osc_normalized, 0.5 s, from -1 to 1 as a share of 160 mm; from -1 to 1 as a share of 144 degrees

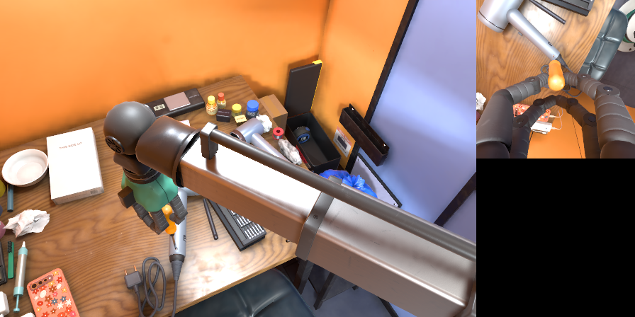R 687 439 560, -2 -1 -100, -92 -38 2, 15, tips 18 -14 145, 18 17 146, -18 5 145, -18 -5 145. Camera 294 474 1236, 54 -27 -80, -43 -90 1

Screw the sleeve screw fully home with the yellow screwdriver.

[0.095, -0.011, 0.000, 0.000, -0.001, -0.352, 0.99, 0.000, 0.000, 0.000, 0.000, 0.000, 0.000, 0.000, 0.000, 0.000, 0.000, 0.000, 0.000]
